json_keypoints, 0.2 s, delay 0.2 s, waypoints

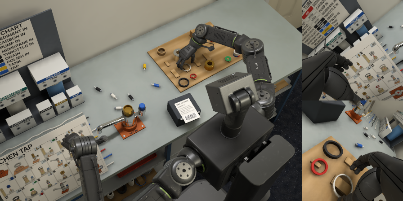R 566 -322 43, 0 0 -100, 14 99 0, 57, tips 13 4 105, 20 75 105, 5 74 105, -8 34 55, -18 33 50. L 394 410 301, 0 0 -100, -100 0 0, 81, tips 13 10 103, 18 -89 104, 3 -90 105, -11 -90 102, -24 -88 86. Base. Camera -263 628 1597, 42 -36 -83, -65 -76 1
{"right": {"points": [566.0, -322.8, 163.0, 561.1, -360.8, 42.9, 571.5, -284.2, 43.1], "thumb": [12.9, 4.4, 105.0], "index": [20.4, 74.5, 104.8], "middle": [4.8, 74.1, 105.0], "ring": [-8.5, 33.7, 55.2], "little": [-17.7, 32.5, 49.6]}, "left": {"points": [394.3, 409.8, 421.3, 343.8, 409.7, 301.4, 444.4, 409.6, 301.2], "thumb": [12.6, 10.4, 103.3], "index": [17.7, -89.1, 104.2], "middle": [3.3, -89.5, 105.2], "ring": [-10.6, -90.1, 102.1], "little": [-23.6, -87.9, 85.7]}, "base": [0.0, 0.0, 0.000]}

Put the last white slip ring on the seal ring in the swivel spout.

{"right": {"points": [566.7, -322.8, 142.5, 561.6, -355.8, 22.3, 571.3, -288.6, 22.6], "thumb": [12.8, 7.4, 104.0], "index": [20.3, 66.4, 104.8], "middle": [5.8, 69.1, 105.0], "ring": [-8.5, 33.7, 54.5], "little": [-17.4, 32.4, 49.6]}, "left": {"points": [394.5, 410.8, 420.9, 344.0, 410.7, 300.9, 444.6, 410.6, 300.8]}, "base": [0.1, 0.7, 0.000]}
